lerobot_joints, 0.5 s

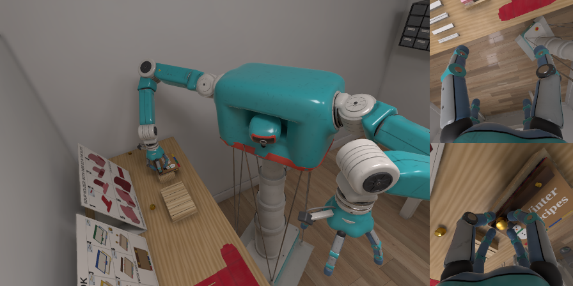R joints 33 100 -74 122 75 -48 -108, 260 -483 75, 0 0 -100, -83 56 0, 32, tips 0 -23 123, 23 0 123, 0 23 124, -23 0 123. L joints 65 73 -39 110 -82 109 -37, 410 335 355, 0 0 -100, 0 -100 0, 126, tips 0 73 123, 73 0 123, 0 -73 123, -73 0 123. Torso joints 546. Base. Camera 766 334 851, -61 -53 -59, -59 80 -11
{"right_j1.pos": 32.7, "right_j2.pos": 99.7, "right_j3.pos": -73.9, "right_j4.pos": 122.0, "right_j5.pos": 75.2, "right_j6.pos": -48.4, "right_j7.pos": -108.2, "right_grip.pos": 25, "right_thumb_x.pos": 0.0, "right_thumb_y.pos": -22.6, "right_thumb_z.pos": 123.3, "right_index_x.pos": 22.8, "right_index_y.pos": 0.0, "right_index_z.pos": 123.1, "right_middle_x.pos": 0.0, "right_middle_y.pos": 22.9, "right_middle_z.pos": 123.6, "right_ring_x.pos": -23.1, "right_ring_y.pos": 0.0, "right_ring_z.pos": 123.2, "left_j1.pos": 65.0, "left_j2.pos": 72.8, "left_j3.pos": -38.7, "left_j4.pos": 110.4, "left_j5.pos": -81.6, "left_j6.pos": 109.4, "left_j7.pos": -37.2, "left_grip.pos": 100, "left_thumb_x.pos": 0.0, "left_thumb_y.pos": 72.7, "left_thumb_z.pos": 123.1, "left_index_x.pos": 72.8, "left_index_y.pos": 0.0, "left_index_z.pos": 123.1, "left_middle_x.pos": 0.0, "left_middle_y.pos": -72.8, "left_middle_z.pos": 123.1, "left_ring_x.pos": -72.8, "left_ring_y.pos": 0.0, "left_ring_z.pos": 123.1, "t1.pos": 545.5, "forward.pos": 0.0, "left.pos": 0.0, "turn_left.pos": 0.0}

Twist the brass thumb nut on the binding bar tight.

{"right_j1.pos": 33.5, "right_j2.pos": 99.7, "right_j3.pos": -74.7, "right_j4.pos": 122.0, "right_j5.pos": 75.2, "right_j6.pos": -48.6, "right_j7.pos": -164.8, "right_grip.pos": 2, "right_thumb_x.pos": 0.0, "right_thumb_y.pos": -12.6, "right_thumb_z.pos": 123.3, "right_index_x.pos": 13.5, "right_index_y.pos": 0.0, "right_index_z.pos": 123.2, "right_middle_x.pos": 0.0, "right_middle_y.pos": 11.5, "right_middle_z.pos": 123.7, "right_ring_x.pos": -13.6, "right_ring_y.pos": 0.0, "right_ring_z.pos": 123.4, "left_j1.pos": 65.0, "left_j2.pos": 72.8, "left_j3.pos": -38.7, "left_j4.pos": 110.4, "left_j5.pos": -81.6, "left_j6.pos": 109.4, "left_j7.pos": -37.2, "left_grip.pos": 100, "left_thumb_x.pos": 0.0, "left_thumb_y.pos": 72.7, "left_thumb_z.pos": 123.1, "left_index_x.pos": 72.8, "left_index_y.pos": 0.0, "left_index_z.pos": 123.1, "left_middle_x.pos": 0.0, "left_middle_y.pos": -72.8, "left_middle_z.pos": 123.1, "left_ring_x.pos": -72.8, "left_ring_y.pos": 0.0, "left_ring_z.pos": 123.1, "t1.pos": 545.5, "forward.pos": -0.1, "left.pos": 0.0, "turn_left.pos": 0.0}
